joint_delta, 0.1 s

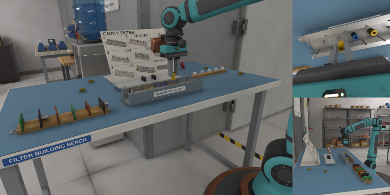R joints -45 -13 117 0 75 25, 387 322 90, 0 1 -100, -34 94 1, 18. Camera -412 554 295, 93 -13 -36, -15 -99 -4

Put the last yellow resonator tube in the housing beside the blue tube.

R510499527497475491482
